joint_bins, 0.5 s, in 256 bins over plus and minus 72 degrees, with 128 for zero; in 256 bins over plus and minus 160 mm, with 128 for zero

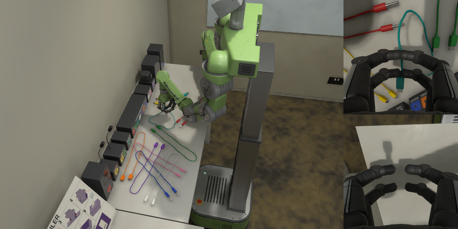R joints 69 -11 62 48 137 124 -23, 232 -600 924, 0 0 -100, -1 100 0, 14, tips 18 -15 131, 18 15 130, -18 15 130, -18 -15 131. L joints -41 5 31 71 119 150 29, 397 -77 928, -9 7 -99, 64 77 -1, 0, tips 18 4 131, 18 -5 131, -18 -7 130, -18 8 129. Torso joints 819. Base. Camera -8 1261 2249, 20 -69 -70, -97 -24 -4

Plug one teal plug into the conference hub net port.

128 128 128 128 128 128 128 28 128 128 128 128 128 128 128 128 128 128 128 128 154 131 113 140 137 120 170 1 128 128 128 128 128 128 128 128 128 128 128 128 128 128 128 128
